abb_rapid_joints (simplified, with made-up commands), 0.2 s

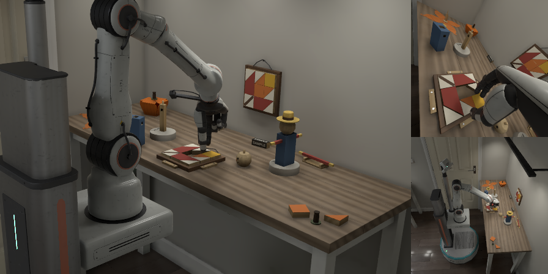R joints -2 -4 131 40 35 -86, 521 121 876, 3 1 -100, 75 66 2, 41, tips 21 35 177, 34 98 178, 9 98 178, -14 57 94, -30 55 84. Torso joints 403. Base. Camera -748 -1155 1499, 67 67 -32, 71 -70 3
MoveAbsJ [-2.3,-3.7,130.6,39.8,35.2,-86.1], v10, fine, tool0;
g_MoveTo 41.3;
Set_thumb [20.9,35.3,176.7];
Set_index [34.1,97.6,177.9];
Set_middle [9.0,98.1,177.8];
Set_ring [-14.3,57.2,93.6];
Set_little [-30.4,55.2,84.2];
Set_torso [403.4];
Set_base [0.0,0.0,0.0];

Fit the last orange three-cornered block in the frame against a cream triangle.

MoveAbsJ [1.2,-10.6,135.5,39.6,29.0,-75.5], v300, fine, tool0;
g_MoveTo 41.7;
Set_thumb [21.1,34.9,176.6];
Set_index [34.0,97.7,177.9];
Set_middle [9.0,98.2,177.8];
Set_ring [-14.4,57.0,93.7];
Set_little [-30.0,55.5,84.3];
